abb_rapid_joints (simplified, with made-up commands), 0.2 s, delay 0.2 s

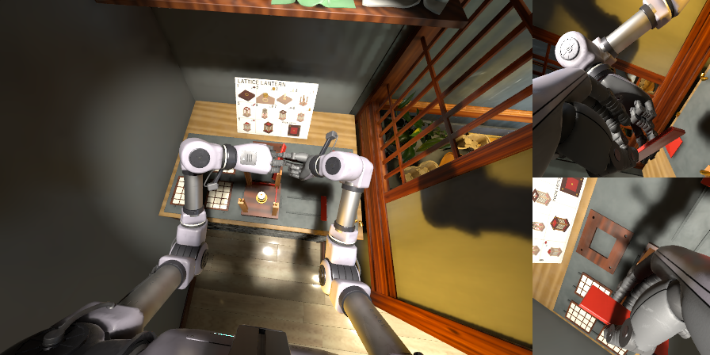R joints 17 -3 104 -149 98 -72, 515 -9 384, 26 93 -27, 18 -32 -93, 25, tips 15 27 124, 22 66 125, 5 66 125, -12 42 56, -28 39 52. L joints 16 1 112 -122 93 97, 458 28 435, 48 -34 -81, 16 94 -30, 26, tips 15 -26 124, 22 -68 125, 5 -68 125, -11 -40 66, -27 -37 59. Torso joints 712. Base. Camera 215 7 949, 36 5 -93, 13 -99 0
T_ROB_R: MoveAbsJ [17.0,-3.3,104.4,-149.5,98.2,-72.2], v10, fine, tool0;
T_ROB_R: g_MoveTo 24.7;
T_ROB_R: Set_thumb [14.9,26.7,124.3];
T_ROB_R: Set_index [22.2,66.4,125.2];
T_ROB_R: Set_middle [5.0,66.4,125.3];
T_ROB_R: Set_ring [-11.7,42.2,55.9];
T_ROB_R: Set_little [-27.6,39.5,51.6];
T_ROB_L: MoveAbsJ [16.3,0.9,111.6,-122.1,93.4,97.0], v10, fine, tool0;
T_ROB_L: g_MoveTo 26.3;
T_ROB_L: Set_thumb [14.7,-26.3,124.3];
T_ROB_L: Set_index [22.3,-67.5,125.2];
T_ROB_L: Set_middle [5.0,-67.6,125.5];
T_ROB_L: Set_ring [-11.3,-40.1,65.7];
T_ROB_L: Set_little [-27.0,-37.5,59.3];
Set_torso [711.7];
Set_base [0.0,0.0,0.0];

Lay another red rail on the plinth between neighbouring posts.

T_ROB_R: MoveAbsJ [17.8,-6.4,108.6,-153.0,96.5,-88.4], v100, fine, tool0;
T_ROB_R: g_MoveTo 10.0;
T_ROB_R: Set_thumb [16.9,46.8,118.3];
T_ROB_R: Set_index [21.2,56.8,122.4];
T_ROB_R: Set_middle [5.0,56.5,121.2];
T_ROB_R: Set_ring [-11.6,42.3,55.8];
T_ROB_R: Set_little [-27.3,39.2,51.9];
T_ROB_L: g_MoveTo 26.0;
T_ROB_L: Set_thumb [14.5,-26.6,124.4];
T_ROB_L: Set_index [22.1,-67.5,125.6];
T_ROB_L: Set_middle [5.0,-67.7,125.5];
T_ROB_L: Set_ring [-11.5,-40.5,65.5];
T_ROB_L: Set_little [-27.0,-37.5,59.4];
Set_base [0.0,-0.1,0.0];
